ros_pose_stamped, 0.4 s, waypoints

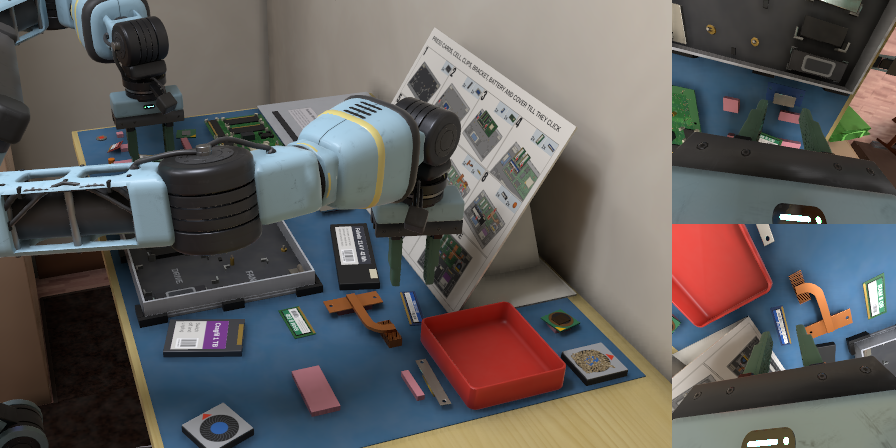R 663 -269 67, -1 1 -100, -98 22 1, 34. L 401 222 49, 0 0 -100, -100 -1 0, 45. Base. Camera 223 -1200 734, 29 82 -50, 94 -33 1
right_pose: {position: {x: 0.6632, y: -0.2687, z: 0.0674}, orientation: {x: -0.626, y: 0.780, z: 0.008, w: 0.001}}
right_gripper: {position: 0.0342}
left_pose: {position: {x: 0.4012, y: 0.2224, z: 0.0495}, orientation: {x: -0.712, y: 0.702, z: 0.000, w: 0.001}}
left_gripper: {position: 0.0451}
base: {forward: 0.0000, left: 0.0000, turn_left: 0.000}

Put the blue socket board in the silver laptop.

right_pose: {position: {x: 0.6693, y: -0.2738, z: 0.0438}, orientation: {x: -0.627, y: 0.779, z: 0.005, w: 0.002}}
left_pose: {position: {x: 0.4011, y: 0.2224, z: 0.0495}, orientation: {x: -0.712, y: 0.702, z: 0.000, w: 0.001}}
base: {forward: 0.0002, left: 0.0000, turn_left: 0.000}
